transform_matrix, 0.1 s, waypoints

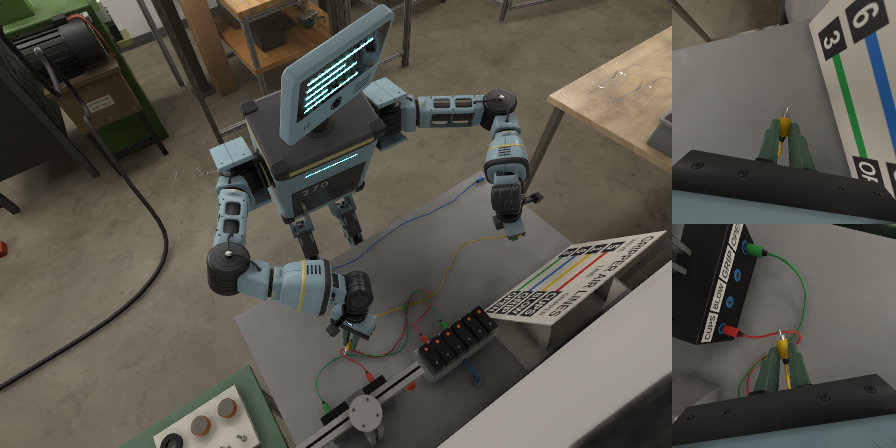R 558 -176 93, 20 -28 -94, -82 -57 -1, 14. L 505 432 93, 13 32 -94, 92 -39 0, 14. Base. Camera 881 -268 1119, -55 19 -81, 45 89 -10
right matrix: 0.534 -0.821 0.202 0.558 -0.772 -0.570 -0.280 -0.176 0.345 -0.006 -0.939 0.093; gripper: 0.014
left matrix: 0.369 0.920 0.134 0.505 0.861 -0.393 0.324 0.432 0.350 -0.004 -0.937 0.093; gripper: 0.014
base: 0.000 0.000 0.000

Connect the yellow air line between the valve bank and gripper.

right matrix: 0.698 -0.670 0.254 0.565 -0.629 -0.743 -0.230 -0.196 0.343 0.001 -0.939 0.108; gripper: 0.000
left matrix: 0.571 0.795 0.204 0.516 0.747 -0.606 0.274 0.380 0.342 -0.004 -0.940 0.108; gripper: 0.000
